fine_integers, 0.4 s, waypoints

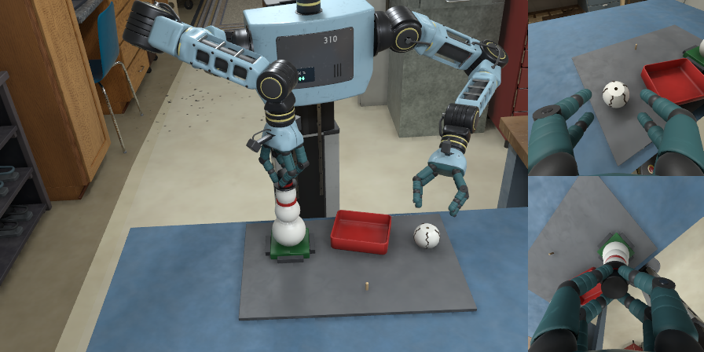R 428 -145 211, 0 0 -100, -81 -59 0, 6, tips 20 -11 129, 19 11 130, -19 6 129, -19 -8 129. L 458 193 89, 61 -50 -61, -63 -78 0, 63, tips 19 40 131, 19 -40 131, -19 -40 131, -19 40 131. Camera 1404 -281 863, -83 8 -55, 15 99 -8
42841,-14469,21084,27996,-14224,-21,607,1998,-1148,12949,1857,1079,12958,-1857,595,12879,-1857,-840,12872,45768,19308,8918,24356,-8645,11947,6335,1875,3960,13139,1857,-3995,13092,-1857,-3996,13105,-1857,3971,13133

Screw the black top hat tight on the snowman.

42854,-14423,21050,17951,-25747,-4,57,1897,2,12448,1857,-772,12058,-1857,-1007,11980,-1857,707,12074,45761,19446,8836,24442,-8590,11959,6405,1874,3973,13140,1857,-4063,13092,-1857,-3982,13105,-1857,3997,13134
